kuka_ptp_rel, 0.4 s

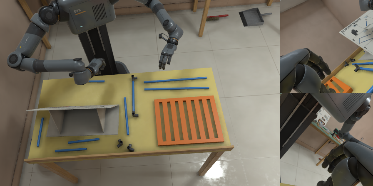R joints 34 63 -42 125 124 -76 -80, 332 -72 919, -19 31 -93, -65 67 35, 29, tips 17 24 123, 26 70 125, 6 70 125, -13 41 66. L joints -18 44 11 124 100 -43 -52, 497 265 929, 45 -45 -77, -55 54 -64, 32, tips 17 -22 124, 26 -71 125, 6 -70 125, -13 -40 67. Torso joints 653. Base. Camera 1222 -150 2051, -48 17 -86, 43 90 -6

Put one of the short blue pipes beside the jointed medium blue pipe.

R: PTP_REL {A1 -1.00, A2 4.04, A3 -4.67, A4 4.62, A5 -11.23, A6 -5.11, A7 -6.27}
L: GRIP(31.6)
